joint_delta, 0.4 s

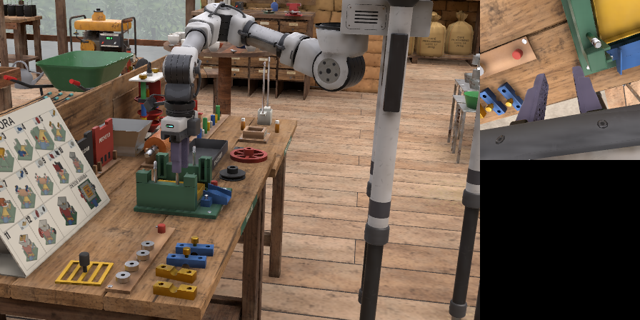R joints 24 105 -96 120 -80 77 101, 581 243 943, 0 0 -100, -12 -99 0, 32. Torso joints 669. Base. Camera 191 1586 1399, 17 -94 -30, -98 -19 2

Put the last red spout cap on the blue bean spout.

R377444463381458503182500 B500500500
